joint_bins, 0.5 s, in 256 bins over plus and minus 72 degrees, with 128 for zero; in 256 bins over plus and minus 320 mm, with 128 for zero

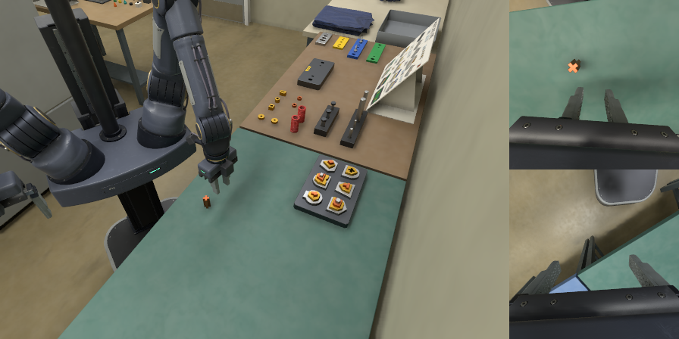R joints -11 1 -11 113 -22 68 9, 352 -273 240, 0 0 -100, 0 100 0, 110. L joints -31 30 -34 122 -8 34 26, 376 198 87, 0 1 -100, -31 95 1, 34. Torso joints 533. Base. Camera 950 -57 807, -58 38 -72, 55 83 -1

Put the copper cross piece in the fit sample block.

128 128 128 128 128 128 128 255 120 135 132 133 130 119 137 78 128 128 128 128
